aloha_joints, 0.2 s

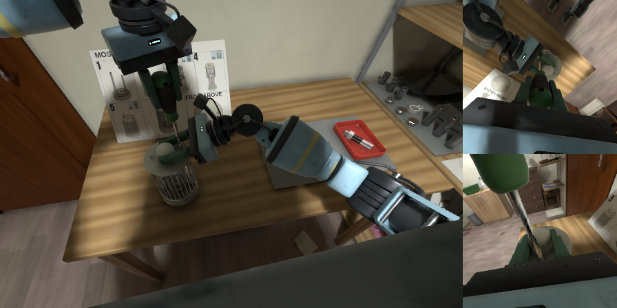R joints 69 20 -53 90 -82 49 -52, 511 74 946, 2 95 -31, 100 -3 -1, 40. L joints 131 14 -91 81 -73 96 -90, 511 35 1097, -1 0 -100, -39 92 0, 32. Torso joints 435. Base. Head -12 52. Camera 171 -16 1339, 60 -13 -79, -21 -98 0
[2.284, 0.253, -1.597, 1.419, -1.274, 1.668, -1.563, 0.29, 1.200, 0.350, -0.922, 1.571, -1.429, 0.858, -0.905, 0.37, 0.435, 0.000, 0.000, 0.000, -0.209, 0.909]

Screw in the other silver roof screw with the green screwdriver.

[2.324, 0.256, -1.652, 1.428, -1.230, 1.624, -1.101, 0.00, 1.201, 0.349, -0.923, 1.569, -1.431, 0.859, -0.906, 0.01, 0.435, 0.000, 0.000, 0.000, -0.208, 0.909]
